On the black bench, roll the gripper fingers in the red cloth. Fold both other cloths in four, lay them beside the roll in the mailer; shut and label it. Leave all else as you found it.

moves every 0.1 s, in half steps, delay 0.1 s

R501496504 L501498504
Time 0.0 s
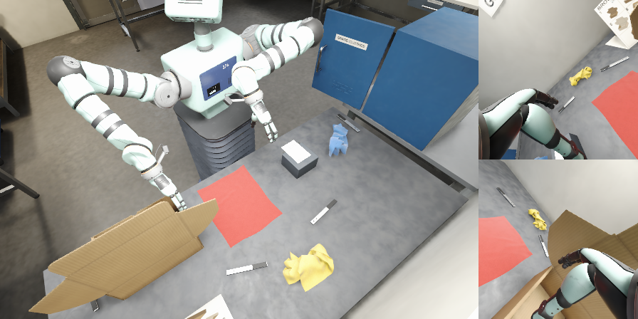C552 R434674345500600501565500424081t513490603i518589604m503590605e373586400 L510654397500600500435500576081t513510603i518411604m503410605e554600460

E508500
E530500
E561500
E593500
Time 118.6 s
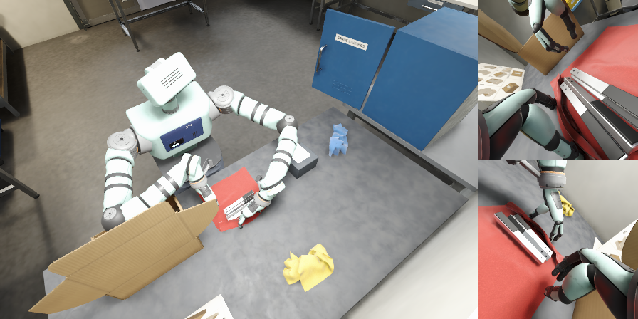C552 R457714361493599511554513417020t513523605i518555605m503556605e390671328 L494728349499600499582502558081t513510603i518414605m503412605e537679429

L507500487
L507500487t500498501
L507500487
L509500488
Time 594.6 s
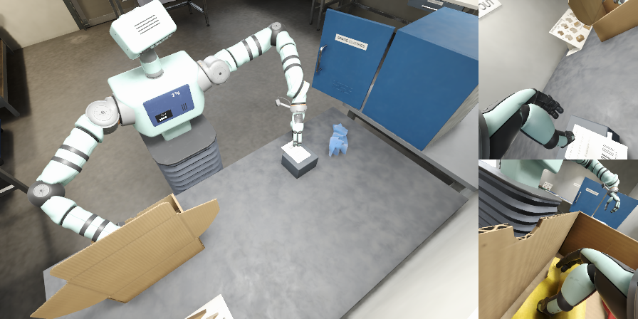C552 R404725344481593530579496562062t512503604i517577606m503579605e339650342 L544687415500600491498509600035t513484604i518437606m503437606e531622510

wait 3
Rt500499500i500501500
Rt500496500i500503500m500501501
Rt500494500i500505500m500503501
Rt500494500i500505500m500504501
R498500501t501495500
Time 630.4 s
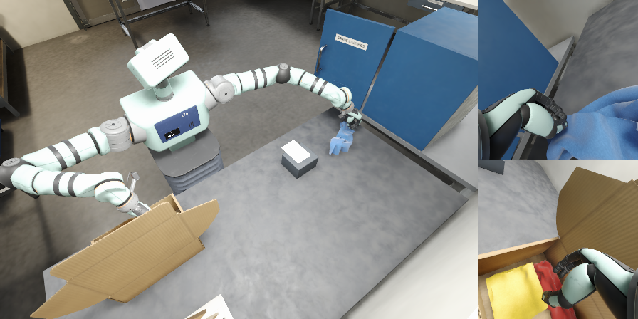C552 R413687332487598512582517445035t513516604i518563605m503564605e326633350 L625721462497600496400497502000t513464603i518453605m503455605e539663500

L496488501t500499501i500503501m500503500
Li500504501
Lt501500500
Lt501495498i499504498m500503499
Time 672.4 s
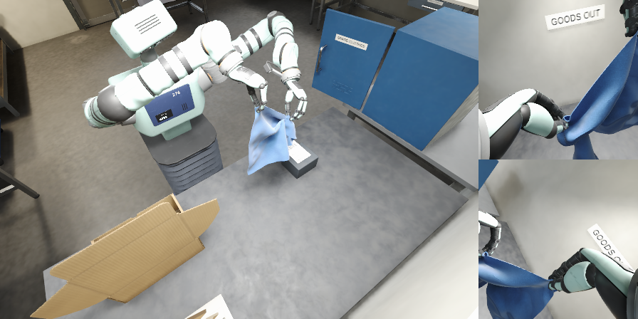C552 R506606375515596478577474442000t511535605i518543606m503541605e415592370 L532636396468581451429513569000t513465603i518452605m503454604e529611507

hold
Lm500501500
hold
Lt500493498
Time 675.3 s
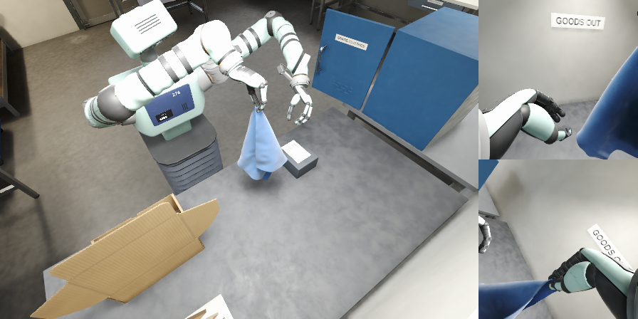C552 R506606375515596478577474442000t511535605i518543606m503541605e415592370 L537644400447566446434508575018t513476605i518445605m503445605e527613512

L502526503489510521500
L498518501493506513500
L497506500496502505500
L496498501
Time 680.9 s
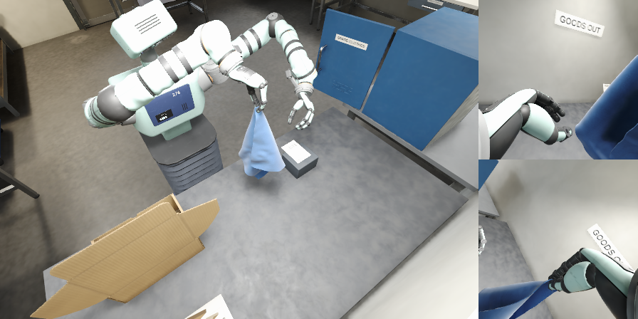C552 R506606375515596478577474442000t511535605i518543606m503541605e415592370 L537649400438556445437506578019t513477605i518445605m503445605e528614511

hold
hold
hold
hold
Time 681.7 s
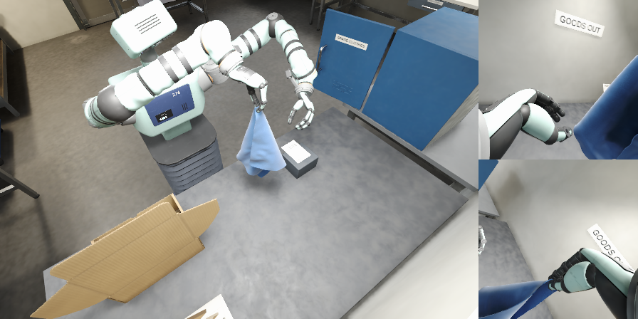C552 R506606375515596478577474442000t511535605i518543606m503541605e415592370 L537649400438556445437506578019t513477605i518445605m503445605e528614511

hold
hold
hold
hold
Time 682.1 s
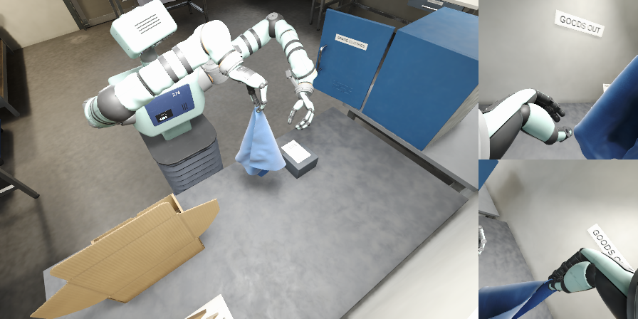C552 R506606375515596478577474442000t511535605i518543606m503541605e415592370 L537649400438556445437506578019t513477605i518445605m503445605e528614511

hold
hold
hold
hold
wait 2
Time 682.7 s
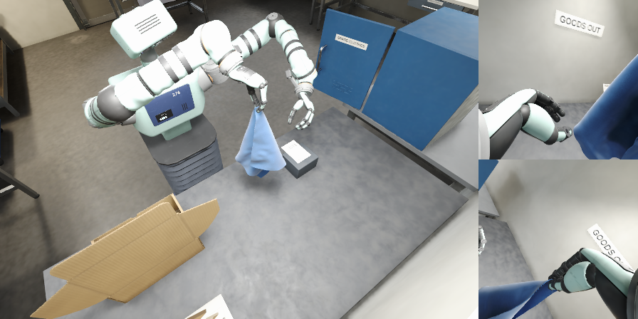C552 R506606375515596478577474442000t511535605i518543606m503541605e415592370 L537649400438556445437506578019t513477605i518445605m503445605e528614511

hold
hold
hold
hold
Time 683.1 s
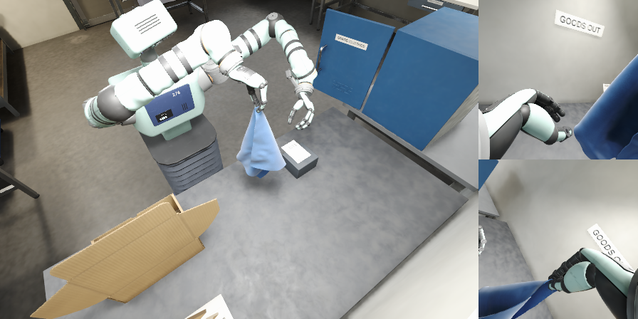C552 R506606375515596478577474442000t511535605i518543606m503541605e415592370 L537649400438556445437506578019t513477605i518445605m503445605e528614511

L494496499
L489500496502504499500
L480504490504508499500
L471508482504512499500
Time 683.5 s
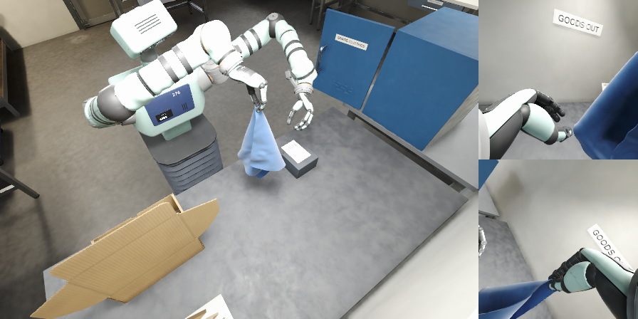C552 R506606375515596478577474442000t511535605i518543606m503541605e415592370 L535649399437557448440505579019t513477605i518445605m503445605e529614510

L462512476504516499500
L452518474506518501500e522516466
L445522474505520504500e523528465
L442524477505522506500e524538466
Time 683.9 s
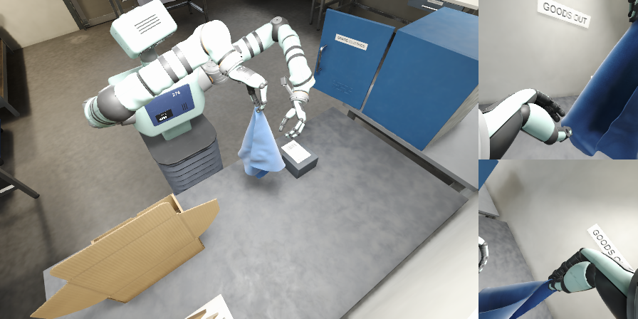C552 R506606375515596478577474442000t511535605i518543606m503541605e415592370 L526654394430558460451501587020t513477605i518445605m503445605e533617503

L441522479502522509500e524550469
L445522484499518511500e521560474
L453518491497514515500e516572485
Re504502502 L464512500493510518500e509578496
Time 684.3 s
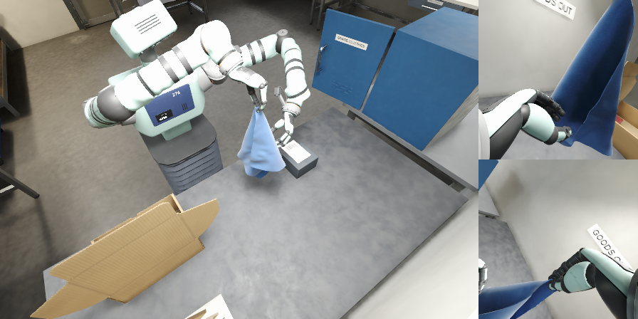C552 R506606375515596478577474442000t511535605i518543606m503541605e415592370 L514659390420552471464497593020t513477605i518445605m503445605e538629498

L480508507492506516500e502580506
L494506515492500516500e495580516
L507502522491494514500e488574527
L517502525493490513500e483566531
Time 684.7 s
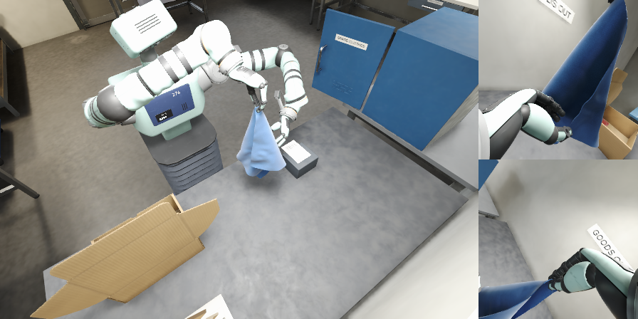C552 R506606375515596478577474442000t511535605i518543606m503541605e415592370 L513661393414540468464499593020t513477605i518445605m503445605e536646502

L522500526493490510500e482552532
L521500524495490506500e482542526
L517500519496492505500e484534522
L511500514498494504500e490520513
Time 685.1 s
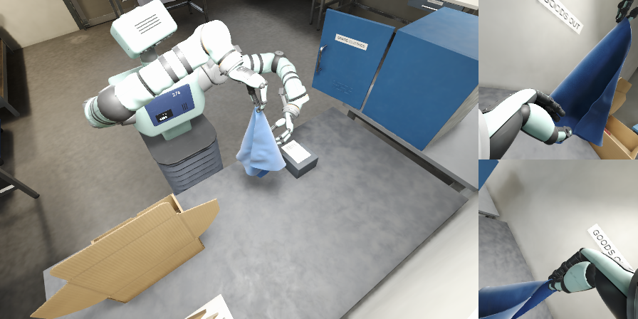C552 R506606375515596478577474442000t511535605i518543606m503541605e415592370 L518661398415534460457500590020t513477605i518445605m503445605e533655509

L503498508e495512506
hold
hold
hold
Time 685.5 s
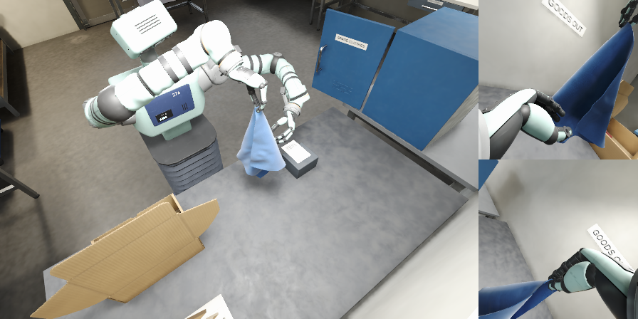C552 R506606375515596478577474442000t511535605i518543606m503541605e415592370 L519662399415533459456500590020t513477605i518445605m503445605e532656510

hold
hold
hold
hold
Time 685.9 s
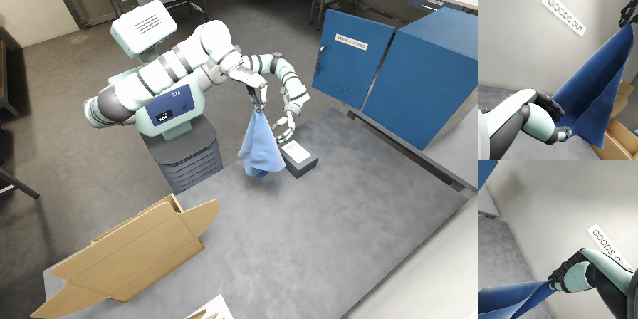C552 R506606375515596478577474442000t511535605i518543606m503541605e415592370 L519662399415533459456500590020t513477605i518445605m503445605e532656510

hold
L494498499i500501500m500501500
L492500496500502500500i499500500m501500500e500516490
L487502490500504503500i499500500m501500500
L485504487500506503500i500499500m500499500
L483504485498506501500
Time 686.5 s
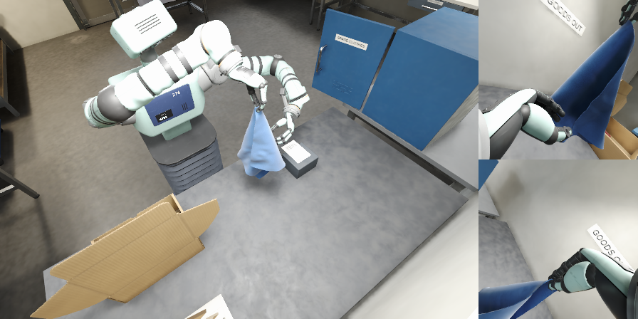C552 R506606375515596478577474442000t511535605i518543606m503541605e415592370 L518662398414532460458500591019t513477605i517445605m504445605e532658508

L482504483498506501500t500501500
L482506483500506503500m500499500
L483504485498506501500
L486502488498504501500
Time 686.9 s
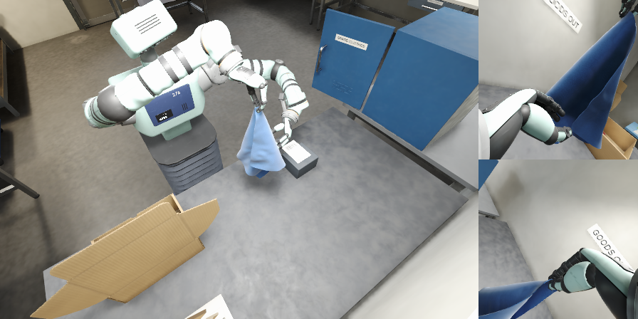C552 R506606375515596478577474442000t511535605i518543606m503541605e415592370 L514664394411530464463500593021t513477605i518444605m504444605e533662502

L490500493
hold
L496498501
hold
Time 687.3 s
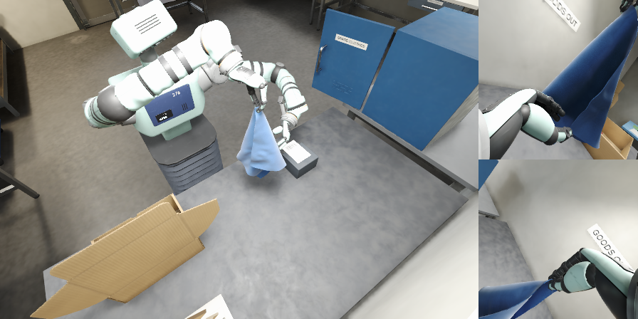C552 R506606375515596478577474442000t511535605i518543606m503541605e415592370 L513665392411529465464500593021t513478605i518444605m504443605e533663501

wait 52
L496496501
L491498502m500501500
L487498500
L484498499t500499500
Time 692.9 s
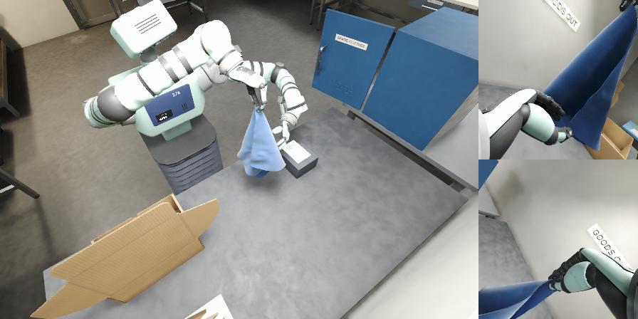C552 R506606375515596478577474442000t511535605i518543606m503541605e415592370 L512665392411529465464500593021t513478605i518444605m504444605e533663501

L483500501
L482502499i500501500
L480500497
L482500496t500498500
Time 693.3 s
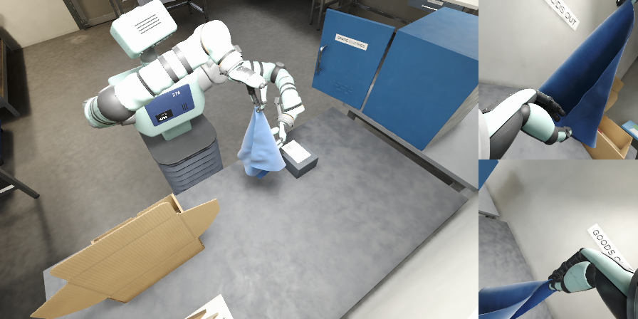C552 R506606375515596478577474442000t511535605i518543606m503541605e415592370 L509666392411529465464500593020t513477605i518444605m504444605e533663501

L484502495t500499500m500501500
L485502497
L488500497
L492498499
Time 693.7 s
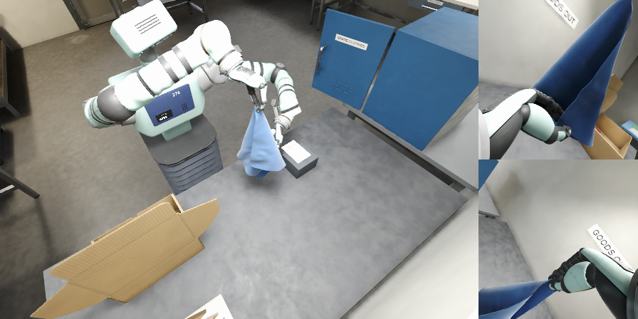C552 R506606375515596478577474442000t511535605i518543606m503541605e415592370 L506667391411529465464500593018t513476605i518445605m504445605e533664500

L493496500
hold
hold
Lt500497500i500503500m500503500
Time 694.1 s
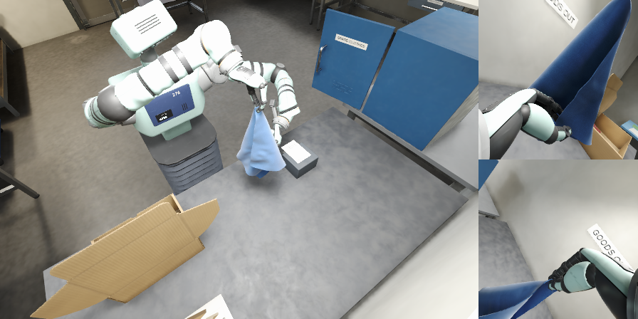C552 R506606375515596478577474442000t511535605i518543606m503541605e415592370 L506667391411529465464500593018t513476605i518445605m504445605e533664500

Lt500496499i500503499m500501499
Lt500492498i500505499m500503499
Lt500499500i500501500m500501500
Lt500496499i500503500m500502500
Lt500500501m500503501
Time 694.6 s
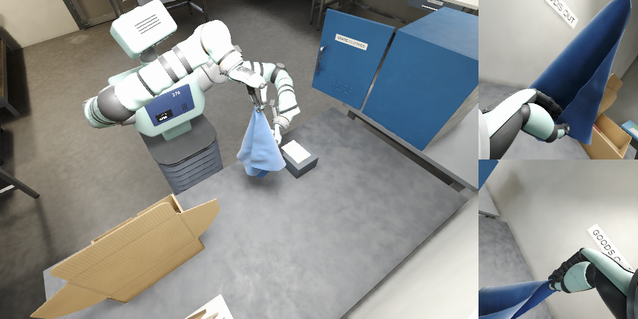C552 R506606375515596478577474442000t511535605i518543606m503541605e415592370 L506667391411529465464500593010t513471604i518449605m504448605e533664500

Lt500499500i500501500m499500500
Lt500496499i500503499m500501499
Lt500501500i500499500m500501500
Lt500497500i500502500m500502500
Lt500494498i500504499m500503499
Lt501493498m500503499
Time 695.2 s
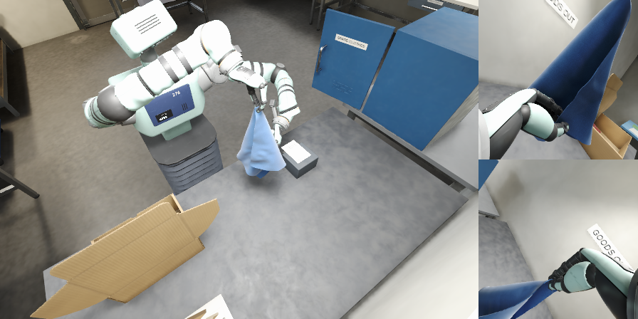C552 R506606375515596478577474442000t511535605i518543606m503541605e415592370 L506667391411529465464500593006t513469604i518451605m504450605e533664500

Lt500500501i500502501m500503501
Lt500500502i500502501m500503501
Li500503501m500503501
Lt500497501i500505500m500505500
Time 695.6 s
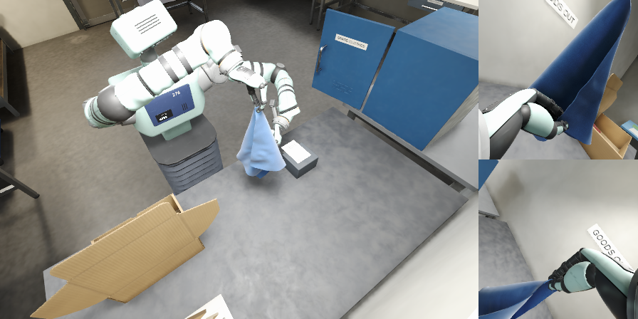C552 R506606375515596478577474442000t511535605i518543606m503541605e415592370 L506667391411529465464500593000t513467605i518454606m503454605e533664500

Lt500494500i500506499m500505500
Lt500493499i500507498m500505500
Li500504499m500502500
Lt501489497i499508497m500504498
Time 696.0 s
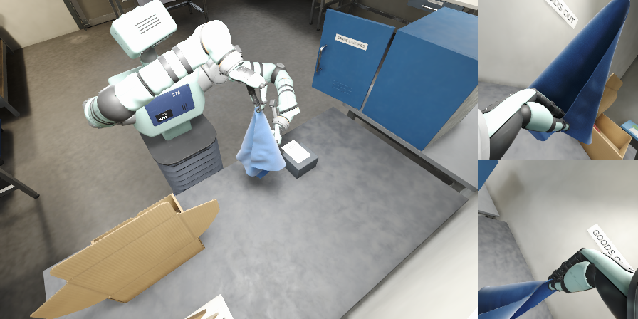C552 R506606375515596478577474442000t511535605i518543606m503541605e415592370 L506667391411529465464500593000t512467606i519456606m503457607e533664500

Lt501484495i498511496m501506497
Lt501483495
hold
hold
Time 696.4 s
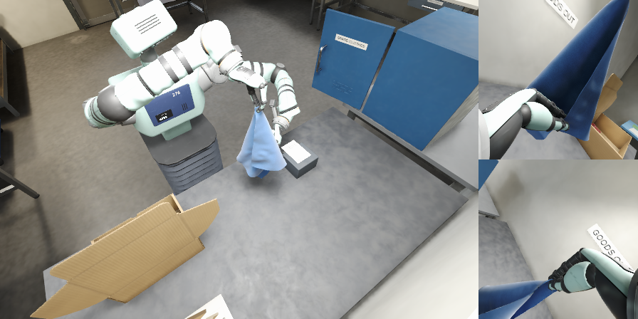C552 R506606375515596478577474442000t511535605i518543606m503541605e415592370 L506667391411529465464500593000t512466606i518456606m504458606e533664500

Li499511496m500506497
hold
hold
Lm500507497
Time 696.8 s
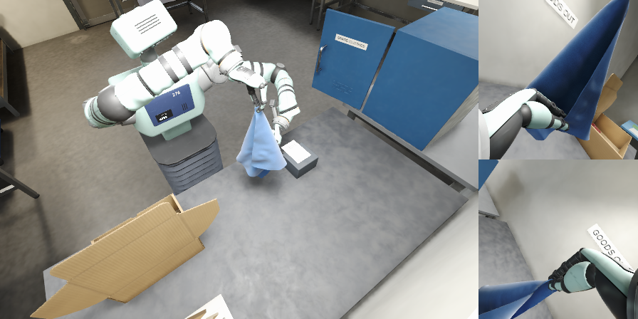C552 R506606375515596478577474442000t511535605i518543606m503541605e415592370 L506667391411529465464500593000t512466606i520457606m504458606e533664500

hold
Lt502483495i497510496
hold
Lt502482495i497510496
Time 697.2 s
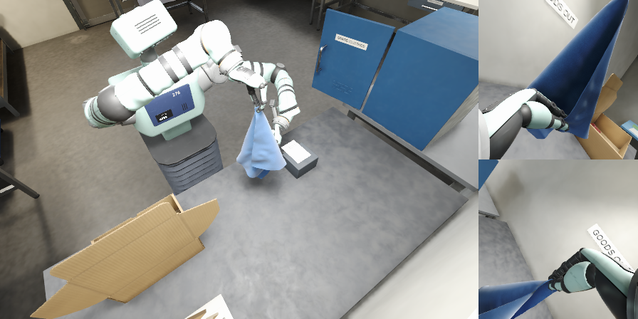C552 R506606375515596478577474442000t511535605i518543606m503541605e415592370 L506667391411529465464500593000t512466606i519457606m503459606e533664500

hold
hold
Li499511496
hold
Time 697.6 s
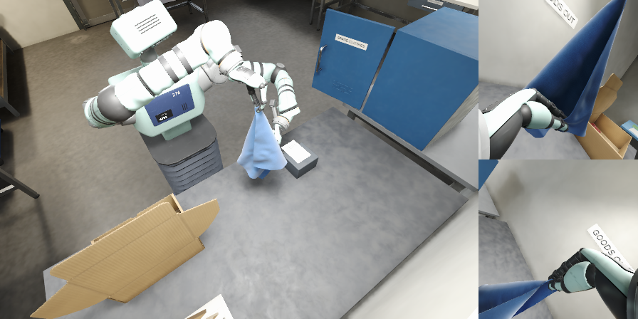C552 R506606375515596478577474442000t511535605i518543606m503541605e415592370 L506667391411529465464500593000t511466606i517457606m503459606e533664500

hold
hold
hold
hold
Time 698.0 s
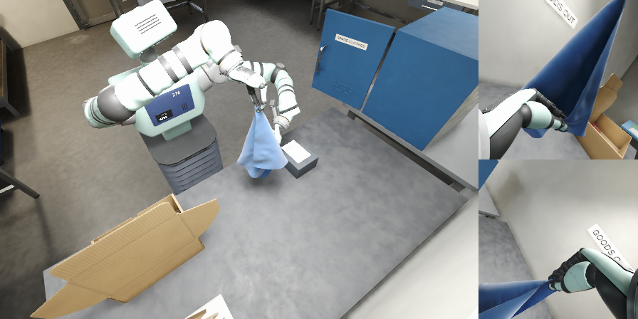C552 R506606375515596478577474442000t511535605i518543606m503541605e415592370 L506667391411529465464500593000t511466606i517457606m503459606e533664500

hold
hold
hold
hold
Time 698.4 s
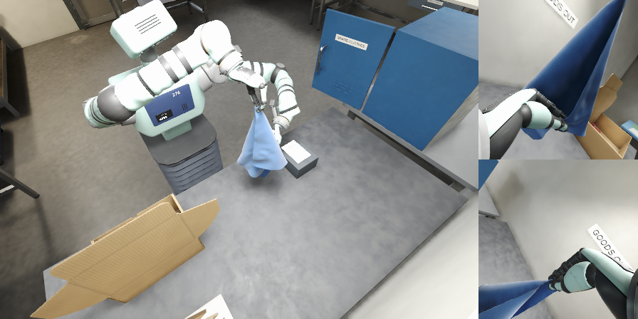C552 R506606375515596478577474442000t511535605i518543606m503541605e415592370 L506667391411529465464500593000t511466606i517457606m503459606e533664500

hold
hold
hold
hold
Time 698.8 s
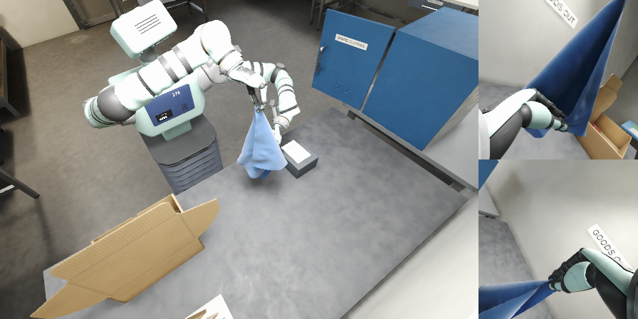C552 R506606375515596478577474442000t511535605i518543606m503541605e415592370 L506667391411529465464500593000t511466606i517457606m503459606e533664500

hold
hold
hold
hold
hold
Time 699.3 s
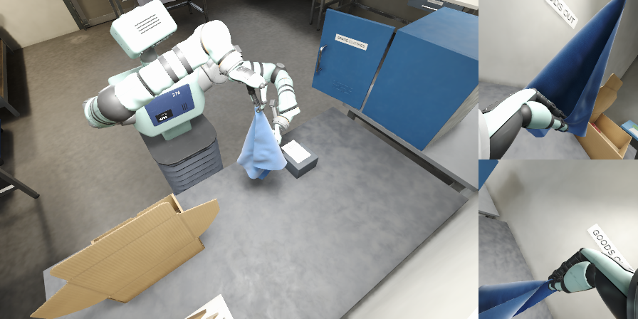C552 R506606375515596478577474442000t511535605i518543606m503541605e415592370 L506667391411529465464500593000t511466606i517457606m503459606e533664500

hold
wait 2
R492498499 L500496503500500497500
R489498499 L502494503501500494500
R485496497502502499500 L506490505501500492500
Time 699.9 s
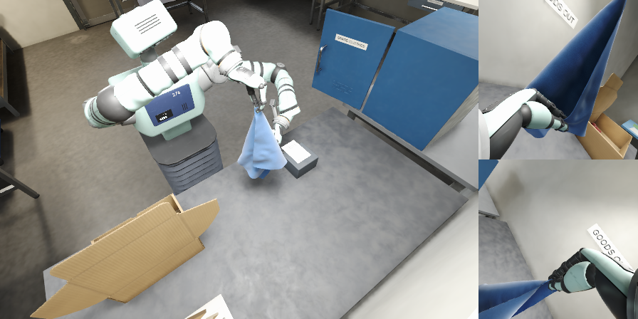C552 R506606375515596478577474442000t511535605i518543606m503541605e415592370 L506667391411530465464500593000t511466606i517457606m503459606e533663501

R481496492 L509488508501500489500
R478500491502504499500 L510486510502498486500
R476502491503504498500 L511484511502498483500
R476502491503504498500 L513482510502498483500
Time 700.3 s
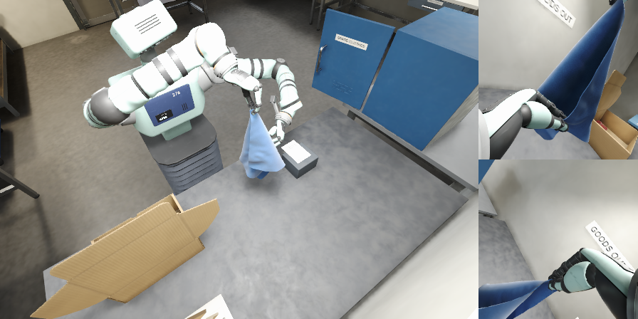C552 R502607373516596479575474439000t511535605i518543606m503541605e411591366 L509665393415540465463503593000t511466606i517457606m503459606e534657503

R476502491503504498500 L513482510501498484500
R476504491504504499500 L513482510501500484500
R476504491503504500500 L513482510502500483500
R477506493502504499500 L513482507502498483500
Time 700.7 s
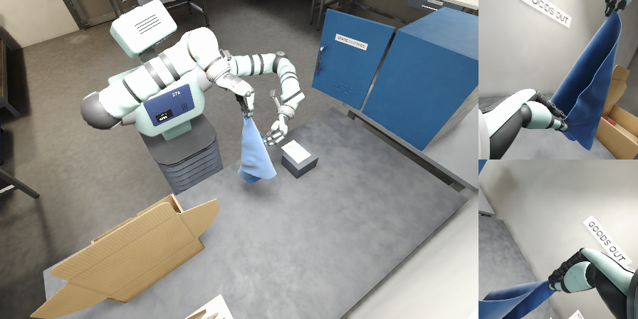C552 R497608370517597481573475437000t511535605i518543606m503541605e407591363 L513662395421551465463506593000t511466606i517457606m503459606e535650505

R475508494503504498500 L512482509502498483500
R475510494 L512482509502498483500
R477510493504504499500 L510482507502498483500
R478512494504504499500 L510484507502498483500
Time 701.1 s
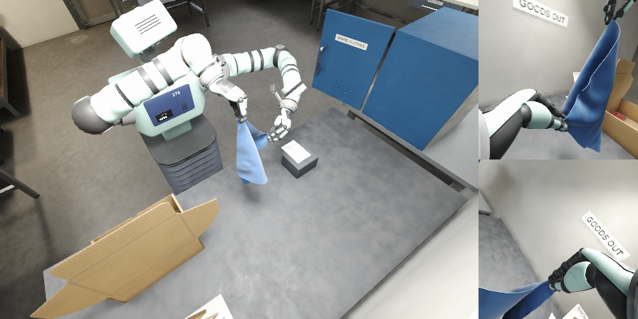C552 R493611369518597482571475434000t511535605i518543606m503541605e403592359 L517659397429561465462509592000t511466606i517457606m503459606e535644506

R479514496503504498500 L510484507502498483500
R479516496503504498500 L509484508502498483500
R478518494 L508484507502498483500
R479520496502504499500 L508486507502498483500
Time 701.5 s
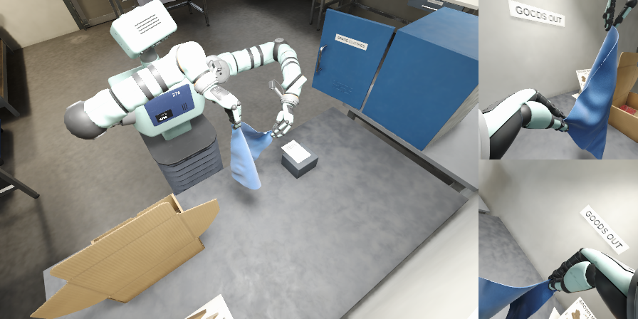C552 R489615368519597484569475432000t511535605i518543606m503541605e399593356 L520656398438570465462512592000t511466606i517457606m503459606e535637508

R481520495503504498500 L508486507502498483500
R480522497504504499500 L509488506501500484500
R480524497504504499500 L508488504502500486500
R482526496503504498500 L506488505502498483500
